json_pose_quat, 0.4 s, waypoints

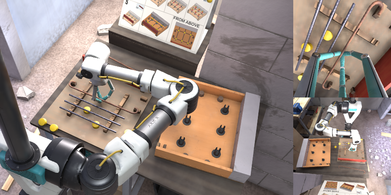R 494 24 32, 0 0 -100, 100 -7 0, 3, tips 0 -11 199, 5 4 199, -5 4 199. Base. Camera -236 -400 1243, 55 16 -82, 37 -93 6
{"arm": {"position": [0.494, 0.024, 0.032], "rotation": [0.001, -0.730, -0.683, 0.001], "gripper": 0.003, "thumb": [0.000, -0.011, 0.199], "index": [0.005, 0.004, 0.199], "middle": [-0.005, 0.004, 0.199]}, "base": [0.000, 0.000, 0.000]}

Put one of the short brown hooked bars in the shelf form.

{"arm": {"position": [0.494, 0.024, 0.048], "gripper": 0.000, "thumb": [0.000, -0.004, 0.198], "index": [-0.001, -0.001, 0.196], "middle": [0.001, -0.001, 0.196]}}
